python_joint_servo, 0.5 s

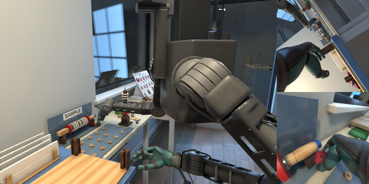R joints -13 31 26 90 2 -59 85, 424 -676 17, 42 -1 -91, 0 -100 1, 35, tips 15 12 124, 15 81 125, 7 43 74, -10 40 66. L joints -44 35 -57 125 -126 -45 21, 188 42 129, 97 23 -2, -23 97 -1, 45, tips 15 -17 124, 24 -77 126, 7 -77 125, -10 -40 66. Torso joints 371. Base. Camera 262 689 557, -11 -97 -22, -99 11 0
right.servo_j([-0.221, 0.533, 0.447, 1.579, 0.030, -1.025, 1.485])
right.gripper.move(0.035)
right.move_thumb(0.015, 0.012, 0.124)
right.move_index(0.015, 0.081, 0.125)
right.move_middle(0.007, 0.043, 0.074)
right.move_ring(-0.010, 0.040, 0.066)
left.servo_j([-0.765, 0.606, -1.001, 2.182, -2.195, -0.785, 0.366])
left.gripper.move(0.045)
left.move_thumb(0.015, -0.017, 0.124)
left.move_index(0.024, -0.077, 0.126)
left.move_middle(0.007, -0.077, 0.125)
left.move_ring(-0.010, -0.040, 0.066)
torso.move(0.371)
base.move(0.000, 0.000, 0.000)

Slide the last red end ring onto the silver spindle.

right.servo_j([-0.222, 0.533, 0.447, 1.580, 0.030, -1.026, 1.485])
right.gripper.move(0.011)
right.move_thumb(0.015, 0.021, 0.123)
right.move_index(0.015, 0.072, 0.124)
right.move_middle(0.007, 0.043, 0.070)
right.move_ring(-0.010, 0.040, 0.062)
left.servo_j([-0.766, 0.607, -1.001, 2.183, -2.195, -0.786, 0.367])
